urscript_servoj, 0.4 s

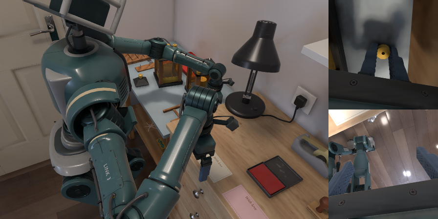R joints 113 91 -87 135 -72 109 -134, 269 -349 1033, 0 -1 -100, 0 -100 1, 110. L joints 71 13 -82 62 73 -85 39, 550 69 795, -1 0 -100, -16 -99 0, 21. Torso joints 360. Base. Camera 64 -730 1597, 22 71 -67, 95 -30 0
servoj([1.9661, 1.5948, -1.5198, 2.3536, -1.2530, 1.8955, -2.3333]) # right
rq_move(0) # right
servoj([1.2412, 0.2298, -1.4375, 1.0886, 1.2655, -1.4763, 0.6893]) # left
rq_move(207) # left
set_torso([0.360])
set_base([0.000, 0.000, 0.0000])

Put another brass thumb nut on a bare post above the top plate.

servoj([1.3036, 0.2521, -1.3959, 1.1543, 1.2964, -1.5665, 0.7177]) # left
rq_move(221) # left
